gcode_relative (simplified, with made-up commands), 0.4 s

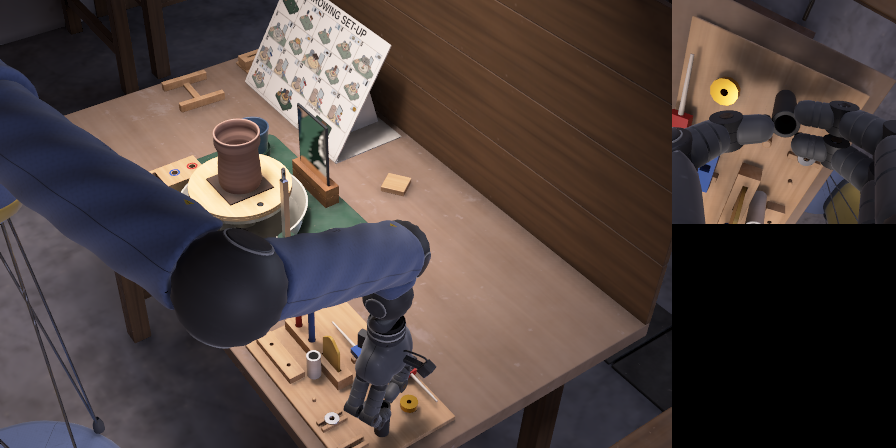R 551 -621 836, 1 0 -100, -93 -36 -1, 15, tips 0 -20 158, 15 17 160, -15 17 160. Base. Camera -58 -1430 2106, 41 64 -65, 84 -54 0

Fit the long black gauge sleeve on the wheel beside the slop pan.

G91 G1 X0.0 Y0.4 Z19.8 A0.0 B0.0 C0.0 S0.0
